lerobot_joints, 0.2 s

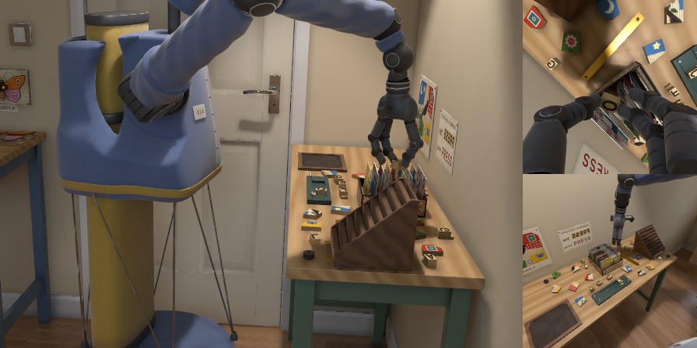R joints 130 35 -120 108 -69 26 12, 752 -173 985, 8 6 -99, -86 51 -3, 32, tips 0 -24 177, 15 38 178, -15 22 180. Torso joints 511. Base. Camera 824 -1874 1414, -24 93 -28, 97 26 3
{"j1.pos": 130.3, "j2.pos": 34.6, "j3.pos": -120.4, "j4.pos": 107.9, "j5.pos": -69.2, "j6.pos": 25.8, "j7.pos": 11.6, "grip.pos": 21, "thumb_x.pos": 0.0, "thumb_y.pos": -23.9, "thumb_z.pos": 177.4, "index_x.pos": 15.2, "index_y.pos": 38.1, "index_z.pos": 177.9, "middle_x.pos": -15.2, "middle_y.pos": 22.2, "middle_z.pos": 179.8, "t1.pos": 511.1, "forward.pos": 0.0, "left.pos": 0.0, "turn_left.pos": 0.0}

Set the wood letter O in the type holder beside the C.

{"j1.pos": 132.6, "j2.pos": 34.8, "j3.pos": -119.0, "j4.pos": 115.0, "j5.pos": -67.9, "j6.pos": 26.6, "j7.pos": 2.3, "grip.pos": 11, "thumb_x.pos": 0.0, "thumb_y.pos": -20.3, "thumb_z.pos": 176.5, "index_x.pos": 15.2, "index_y.pos": 38.2, "index_z.pos": 177.8, "middle_x.pos": -15.2, "middle_y.pos": 16.6, "middle_z.pos": 178.2, "t1.pos": 510.8, "forward.pos": 0.0, "left.pos": 0.0, "turn_left.pos": 0.0}
